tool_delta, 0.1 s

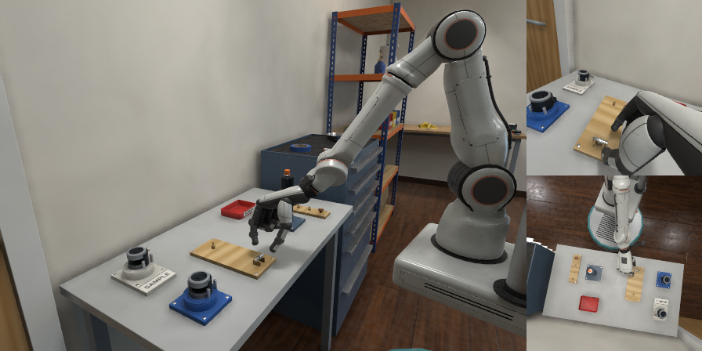R 0 436 802, -27 92 -29, -83 -7 55, 23, tips 21 35 176, 22 97 178, 9 61 105, -14 57 94, -31 55 85. Base. Camera 1282, 0 28 96, 100 1 0

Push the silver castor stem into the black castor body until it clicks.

R511500518500500500501t500500500i500500500m500500500r500500500l500500500 B500500500
